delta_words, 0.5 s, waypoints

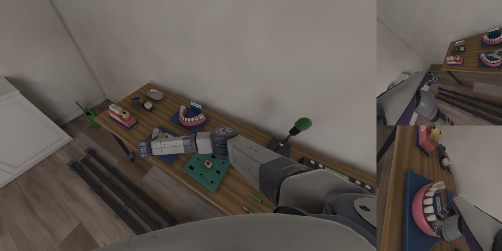R -138 674 415, 37 92 12, -24 -3 97, 6, tips 16 31 124, 15 61 126, 7 44 64, -10 42 57, -22 41 51. L -510 247 151, 0 100 0, 19 0 -98, 96, tips 15 12 123, 21 -106 124, 4 -106 125, -13 -107 122, -28 -104 102. Base. Head -11 50. Camera 745, 0 76 65, 100 0 0

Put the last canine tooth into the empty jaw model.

R down 2 tipaway 0 close 6t501508498i501492498m500500500r500500500l500500500 L right 0 B500500500 E501500
